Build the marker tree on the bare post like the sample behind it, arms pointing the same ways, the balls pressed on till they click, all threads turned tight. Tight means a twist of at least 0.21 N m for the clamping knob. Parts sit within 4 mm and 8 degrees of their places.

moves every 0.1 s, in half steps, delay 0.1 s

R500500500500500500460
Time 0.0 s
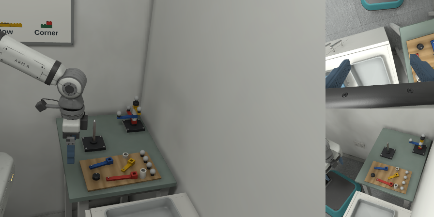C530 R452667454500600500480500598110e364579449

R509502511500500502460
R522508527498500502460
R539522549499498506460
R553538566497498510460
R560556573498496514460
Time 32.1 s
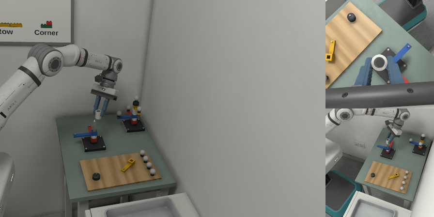C530 R452699564484587453405501533026e413622518

R489514507
hold
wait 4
R500500498
hold
hold
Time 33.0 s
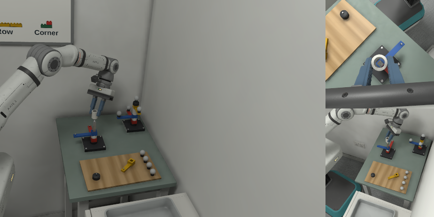C530 R449702567484587453406500533026e411623519

hold
R500506500
R500514502
R500522502
R500524502
R500524500
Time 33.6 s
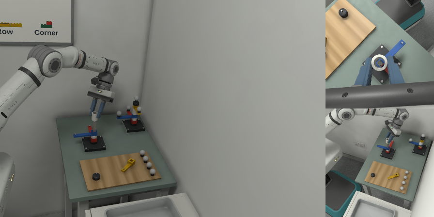C530 R449705567484587453406500533026e412624520

R500526500
R500536500
R500546498
R500546500
R500540500
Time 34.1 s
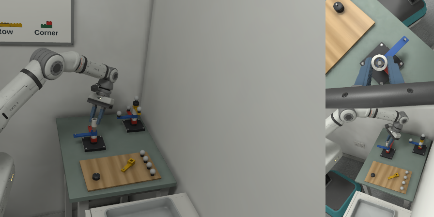C530 R449714567484587453406500533026e413627522

R500530500
R500522498
R500512500
hold
hold
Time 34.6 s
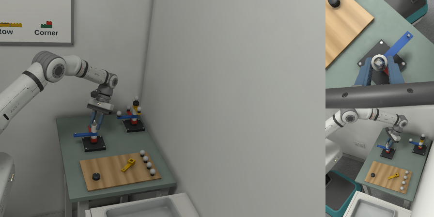C530 R449720567484587453406500533026e414630523

hold
R500500500500500500512
hold
hold
hold
hold
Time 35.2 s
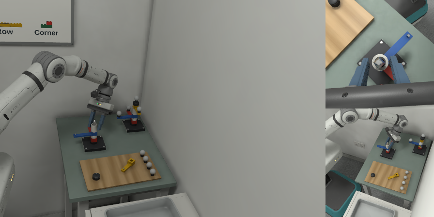C530 R449720567484587453406500533038e414630523

hold
R503478510
R507458521
R510444529
R512446527
R519452508
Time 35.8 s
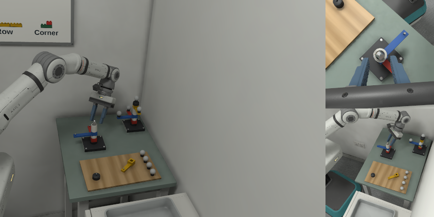C530 R451712571484587453406500533038e414631524

R532462482500502500500
R555478457500504500500
R577494440500506500500
R592514430500508500500
R595526425500510500500
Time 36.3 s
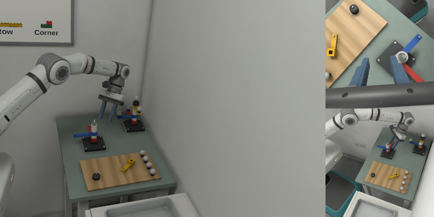C530 R464706563482587454407500536038e419630520

R595538425500510500500
R592546430500510500500
R586556434498508500500
R577558440498508500500
R562556452500506500500
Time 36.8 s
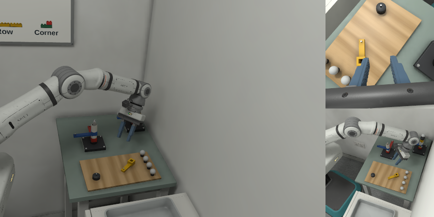C530 R487717545478586455410500544038e434638512

R548550464502504498500
R531538476500502498500
R520526483
R511512491
hold
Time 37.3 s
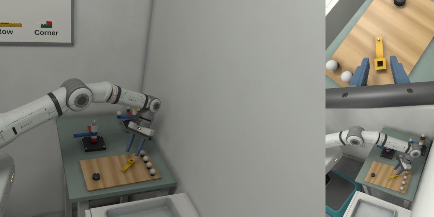C530 R497728537477586455411500546038e442647508

hold
hold
hold
R498522502500502500500
R496542502
R498552502
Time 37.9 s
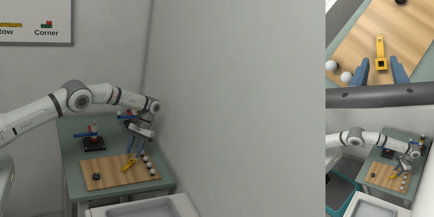C530 R497731537477586456412500547038e442649508

R500546500
R500536500
R500526500
R500514500
hold
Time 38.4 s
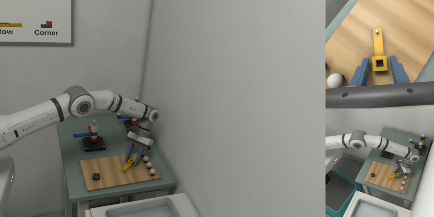C530 R497740537476586456412500547038e443655510

hold
hold
R500498500500500500462
hold
hold
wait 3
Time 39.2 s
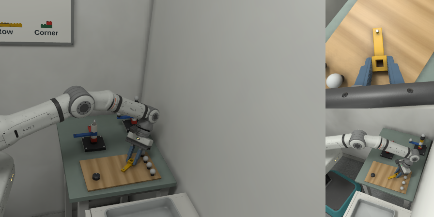C530 R497740537476586456412500547025e443655510

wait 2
R498478500500498500500
R496454502500496500500
R483426510502488500500
R464414521500476500500
R444408534500466500500
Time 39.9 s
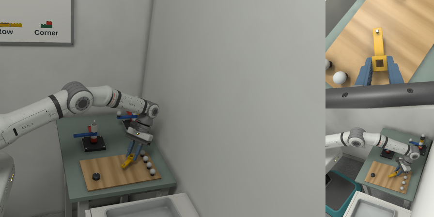C530 R496733538478587455410500544025e441649509

R429414542500458500500
R419424547500452500500
R414432552498450500500
R410440556498450502500
R409446558500450502500
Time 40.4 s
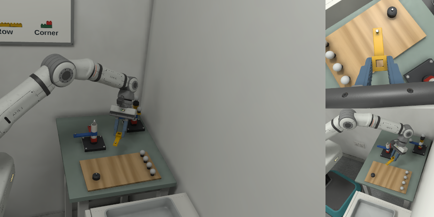C530 R478712549497587450400501507025e423626513

R408456556500454500500
R412466554500462500500
R425482546500470500500
R440494538500478502500
R459508526500488502500
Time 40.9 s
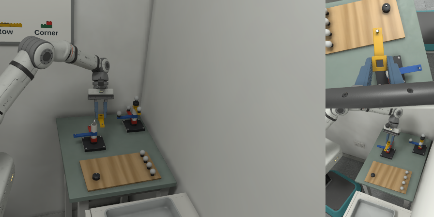C530 R456702563515586452405500470025e405615516

R476516515500494500500
R491516505500496500500
hold
hold
hold
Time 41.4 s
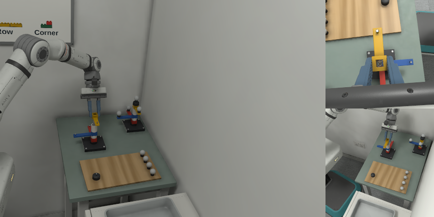C530 R450704567518587453407500463025e401615518

R500506500
R500516500
R500522500
R500524500
R500524500
R500526500
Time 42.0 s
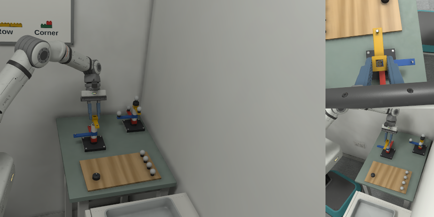C530 R450708567518587453407500463025e402616519

R500524500
R500520500
R500512500
hold
hold
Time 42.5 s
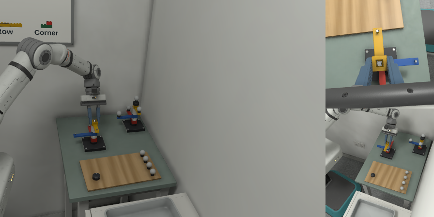C530 R450714567518587453407500463025e403619521

R500500500500500500512
hold
hold
hold
hold
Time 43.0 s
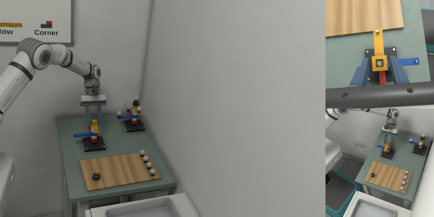C530 R450714567518587453407500463037e403619521

hold
R495478511
R491458521
R487448528
R489452524500500500507
R498466502502496502500
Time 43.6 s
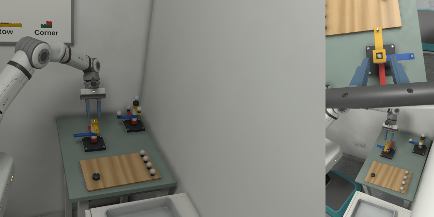C530 R448706571519587454407500463037e401618521

R507480475504490501500
R517496441509480505500
R524508418513468508500
R530520401518456512500
R532526393520446516500
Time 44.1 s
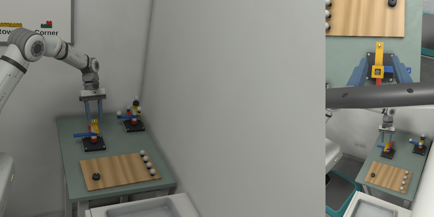C530 R451704559522591464415500447044e400608511

R530534393521440519500
R527538394521436521500
R525544396517436524500
R523548398514438526500
R522552402509442525500
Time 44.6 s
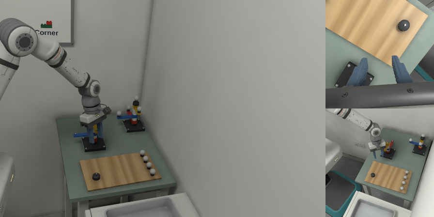C530 R459714532516598491454500411044e401594488

R520554409507448523500
R516552423504460518500
R512546440504472512500
R509534459501482508500
R505524473501488506500
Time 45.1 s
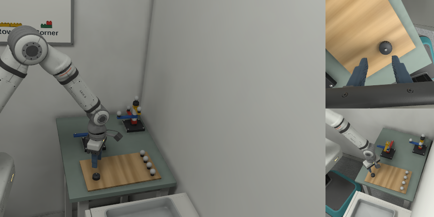C530 R463727512502600500489501401044e412595480

R502514488
hold
hold
hold
R500520498
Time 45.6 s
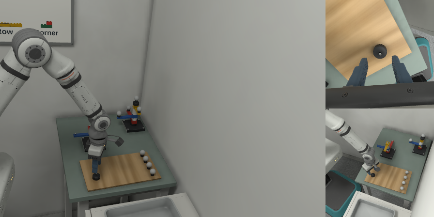C530 R464729509500600501493501400044e416597479

R502540498
R502550498
R502546500
R498536498
R498526500
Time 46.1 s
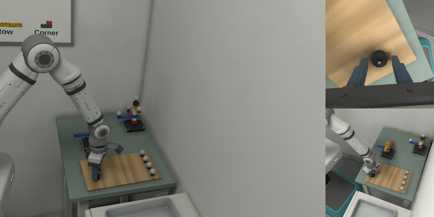C530 R464739509500600500493500400044e421601482

R500512500
R500504500
hold
hold
R500500500498500500460
R500500500498500500460
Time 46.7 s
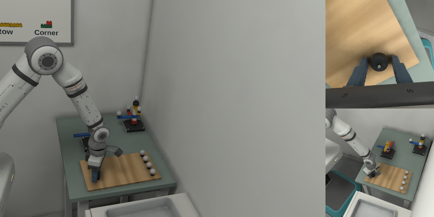C530 R464741509500600500493500400044e423603483

R500500500500500500460
R500498500500500500465
hold
hold
hold
